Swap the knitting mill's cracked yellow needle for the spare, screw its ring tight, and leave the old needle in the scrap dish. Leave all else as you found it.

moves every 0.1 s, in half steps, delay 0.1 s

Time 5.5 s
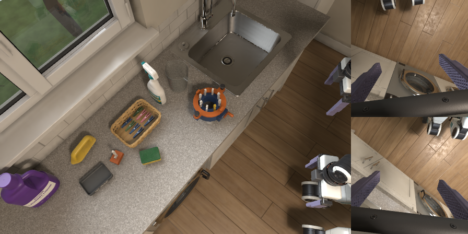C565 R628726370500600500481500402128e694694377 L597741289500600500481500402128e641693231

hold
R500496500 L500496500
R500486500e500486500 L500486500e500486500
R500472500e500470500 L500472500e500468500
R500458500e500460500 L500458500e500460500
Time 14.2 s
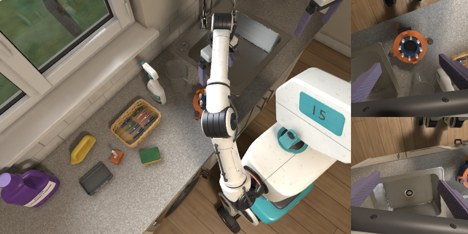C565 R616699435494600500411494454128e667669390 L518709394500600500420500440128e511661321

R567548495491514509500e564550488
R559560492489510509500e561558492
R549568489489508511500e557566496
R534574485487504511500e550574501
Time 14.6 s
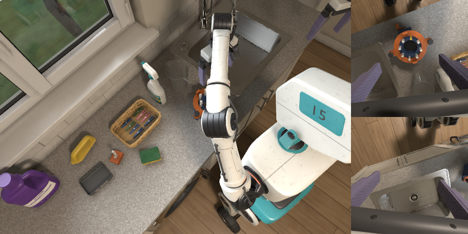C565 R631710434486599495408485464128e681680387 L518709394500600500420500440128e511661321

R518578484487500511500e541578510
R500580482485494511500
R482580478487490509500
R466578474489484509500e509580529
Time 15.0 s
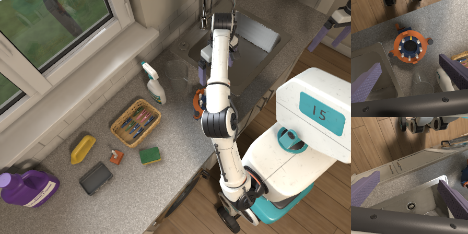C565 R635727430476596485410472467128e691698389 L518709394500600500420500440128e511661321

R453570471491480507500e498584540
R441562470491476505500e485576549
R433554469496472504500e474564554
R427546464500470502500e462560556
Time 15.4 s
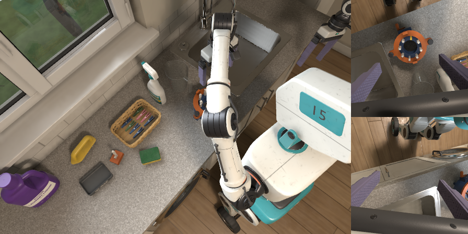C565 R625743424474593474417465456128e691716397 L518709394500600500420500440128e512661321

R423536464504470502500e454548558 Le500500500
R423528462506468501500e448534557
R427520462510468497500e442520556
R435516463514470497500e443506548
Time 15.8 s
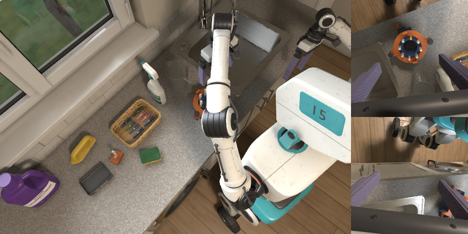C565 R608751416480594471431466437128e681727410 L518709394500600500420500440128e512661321

R444512462516470498500e443500542
R451508465517472496500e440492540
R459506470517474494500e444480534
R467506472519476494500e451476525 Le498496498
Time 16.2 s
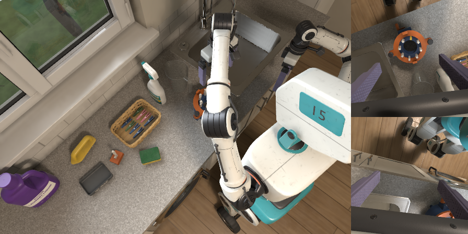C565 R595754408490597479446477419128e667727421 L518709394500600500420500440128e512661321

R474504475517480496500e456478520
R480502480515482495500e460478516
R484502484514484497500e467476511
R487502489512488497500e473484509
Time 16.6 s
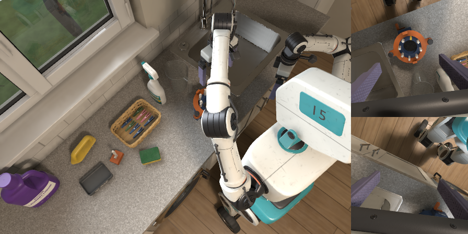C565 R589755403498600492460491409128e656722426 L518709394500600500420500440128e512661321

R491502493508492497500e481484506
R494502495506494499500
R498500496504496500500
hold
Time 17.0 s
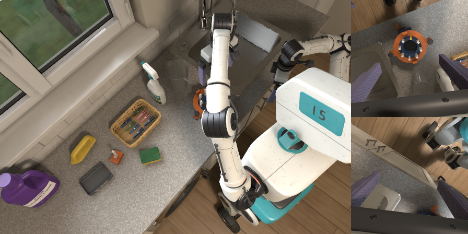C565 R587756401500600500467500406128e651718427 L518709394500600500420500440128e512661321

hold
R496500502500500500460 L498502500500500500460
R477498506500502500460e481490504 L491518493500500500460e481502490
R455496511500502500460e467476507 L483538488500500500460e462502482
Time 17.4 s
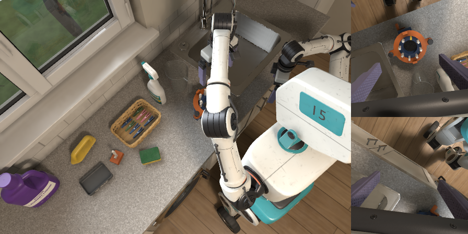C565 R587756401500600500468500405128e650718427 L518709394500600500420500440128e511661321

R430494519500504500460e451462507 L472558481
R413494525500506500460e439448504 L464572476500500500460e443508470
R407494527500508500460e434444499 L462578474500500500460e434516473
R403494528500508500467e426460498 L462580474500500500461e442516474
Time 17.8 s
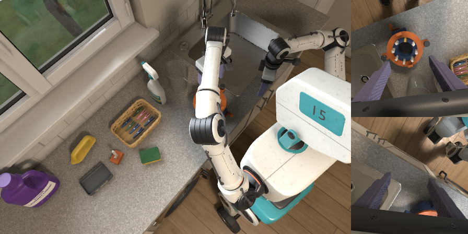C565 R573755404501600500465500406071e640710429 L513722390500600500420500440078e501662316

R403494528500508502500e418478498 L462582474e454514475
R403494528502508502500 L462582474e450524479
R403494528502508502500 L466580474e445532484
R405498524502508502500 L468576477e455528487
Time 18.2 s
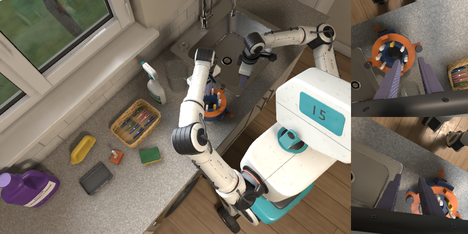C565 R551753411501600499459500409038e621703428 L504740384500600500420500440039e489666311

R421512522502508502500 L476568483e471520493
R440526516500508502500 L487558491e474524499
R467536509 L494548495e473530505
R485538505 L498538498
